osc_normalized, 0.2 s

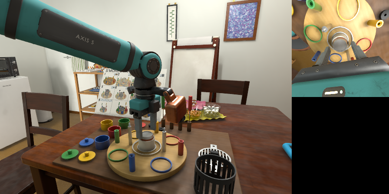R 495 -240 97, 0 0 -100, 97 -24 0, 66. Camera 36 -459 359, 87 41 -27, 42 -91 -3

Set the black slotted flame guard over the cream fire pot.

[-0.052, -0.147, 0.130, 0.000, -0.001, 0.045, -0.48]
